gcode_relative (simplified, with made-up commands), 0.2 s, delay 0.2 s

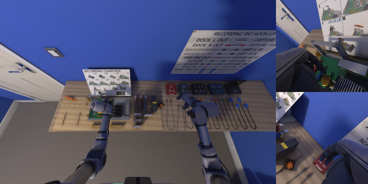R 432 -330 246, 0 0 -100, 96 26 0, 62, tips 15 8 124, 24 85 125, 5 85 125, -11 40 66, -27 38 59. L 461 361 84, 0 -1 -100, -52 -86 1, 16, tips 15 -25 124, 22 -69 125, 5 -43 74, -11 -40 65, -27 -38 59. Base. Head 0 66. Camera 220 0 926, 41 0 -91, 0 -100 0

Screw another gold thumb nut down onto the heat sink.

T1 G91 G1 X0.0 Y0.0 Z0.0 A0.0 B0.0 C0.0 S61.9
T2 G91 G1 X0.3 Y-0.2 Z0.5 A-0.1 B0.1 C7.8 S10.6
T2 M100 (thumb) 0.0 1.4 0.0
T2 M100 (index) -0.2 1.9 0.0
